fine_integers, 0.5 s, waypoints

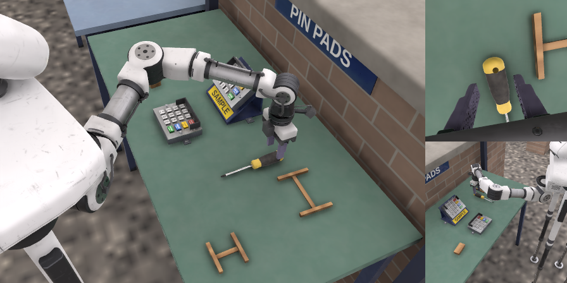R 766 -134 59, 1 -1 -100, -35 -94 1, 48. Base. Camera 99 -559 913, 47 49 -73, 73 -69 1
76567,-13427,5867,30802,-5605,142,4784,0,0,0

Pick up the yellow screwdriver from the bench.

76822,-13525,1420,30826,-5473,149,4784,9,-5,0
